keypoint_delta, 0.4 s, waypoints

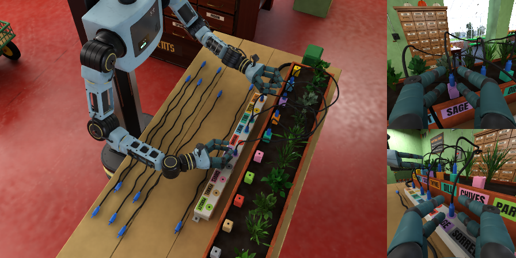R 124 1126 723, 94 4 34, 34 -2 -94, 23, tips 18 -20 131, 19 19 131, -19 19 131, -19 -20 131. L 321 1031 963, 75 5 -66, -66 11 -75, 19, tips 18 18 131, 19 -18 131, -19 -18 131, -19 18 131. Base. Camera 1202, 0 81 59, 100 0 0

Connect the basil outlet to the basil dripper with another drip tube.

R451448473486562503489562504t500500500i500500500m500500500r500500500 L433446571448593496455581469t500500500i500500500m500499500r500500500 B500500500
